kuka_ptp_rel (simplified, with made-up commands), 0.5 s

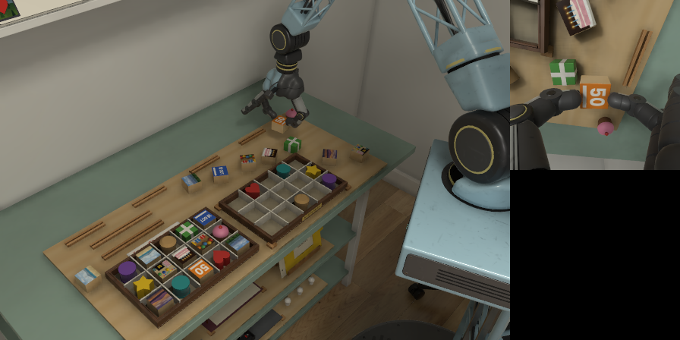R joints 40 45 8 105 -10 28 -14, 617 -360 88, 4 -1 -100, 98 -20 4, 34, tips 0 -30 158, 30 113 167, 0 27 160, -30 108 169. Torso joints 557. Base. Camera 170 917 987, 30 -72 -63, -92 -40 2

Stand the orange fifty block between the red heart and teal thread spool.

PTP_REL {A1 -12.26, A2 -6.14, A3 -3.82, A4 13.44, A5 2.73, A6 -8.17, A7 12.81}
GRIP(30.6)
SET_thumb({thumb_x 0.0, thumb_y -1.3, thumb_z 0.7})
SET_index({index_x 0.0, index_y 1.2, index_z -0.5})
SET_middle({middle_x 0.0, middle_y 1.1, middle_z 0.0})
SET_ring({ring_x 0.0, ring_y 3.9, ring_z -2.4})
